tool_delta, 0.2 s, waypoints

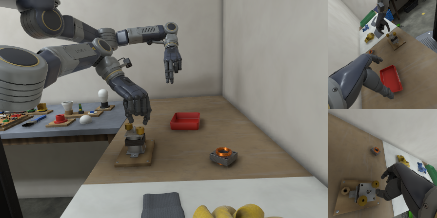R -93 198 622, 0 100 0, 87 0 -50, 22, tips 15 21 124, 15 72 125, 6 44 74, -10 40 66, -21 39 60. L 19 119 954, 0 100 0, 3 0 100, 96, tips 15 12 123, 24 -105 124, 6 -106 125, -10 -40 66, -21 -39 60. Base. Camera 326, -2 26 97, 100 6 0

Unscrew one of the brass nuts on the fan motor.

R501499508500500500499t500501500i500499500m500500500l501500500 L500500500t500500500i499500500r500500500l500500501 B500500500
